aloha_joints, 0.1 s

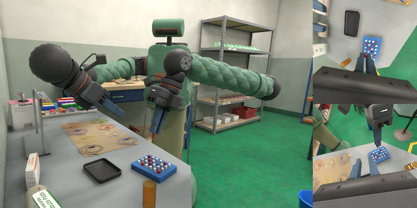R joints 84 14 -67 42 120 -111 84, 964 -53 179, -54 54 -64, 71 71 0, 22. L joints 82 30 -73 85 78 -80 104, 940 56 126, 26 -26 -93, -72 59 -36, 8. Torso joints 544. Camera 1490 142 322, -97 -15 -21, -16 99 3
[1.427, 0.524, -1.280, 1.492, 1.365, -1.400, 1.808, 0.07, 1.469, 0.251, -1.171, 0.738, 2.101, -1.943, 1.473, 0.20, 0.544]

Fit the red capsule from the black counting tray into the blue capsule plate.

[1.470, 0.470, -1.344, 1.392, 1.415, -1.527, 1.775, 0.07, 1.469, 0.250, -1.172, 0.737, 2.100, -1.944, 1.473, 0.20, 0.543]
